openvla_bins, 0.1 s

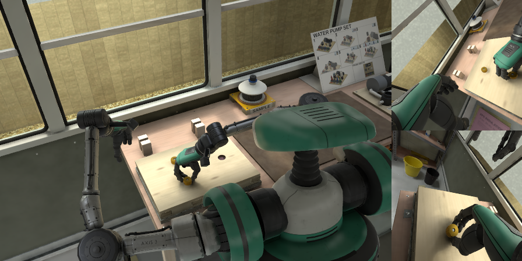R -27 167 1242, 6 79 61, -97 -10 22, 15, tips 12 32 123, 23 66 125, 5 58 122, -10 43 56, -22 42 51. L -230 61 1134, 5 79 61, -16 61 -78, 70, tips 15 -4 124, 21 -89 126, 4 -90 125, -13 -90 122, -28 -92 108. Base. Camera 950, -6 -79 -60

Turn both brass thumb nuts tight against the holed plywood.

128 128 128 129 142 139 1 128 128 128 128 128 128 128 128 128 128 128 128 128 128 128 128 128 128 128 128 128 187 128 128 128 128 128 128 128 128 128 128 128 128 128 128 128 128 128 128
